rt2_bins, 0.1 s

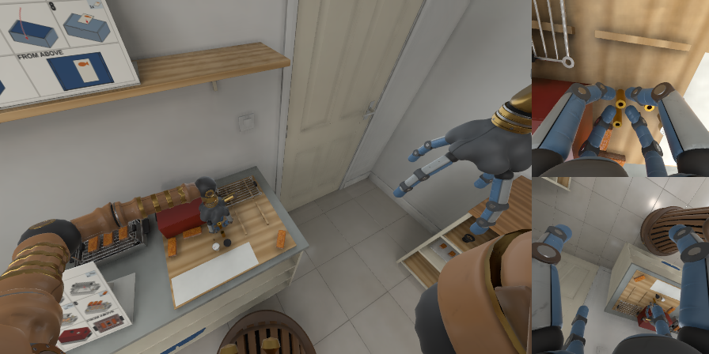R 355 -481 529, 0 0 -100, 0 100 0, 195, tips 0 -110 179, 109 0 179, 0 109 179, -109 0 179. L 592 158 50, -1 0 -100, -30 -95 0, 30, tips 0 25 179, 25 0 178, 0 -24 179, -25 1 179. Base. Camera 113 -12 906, 66 -8 -75, -12 -99 0

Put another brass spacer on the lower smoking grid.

0 128 128 128 128 128 128 0 128 128 128 128 128 128 128 128 128 128 128 128 128 128 126 128 128 128 216 128 128 128 128 128 128 128 128 128 128 128 128 128 128 128
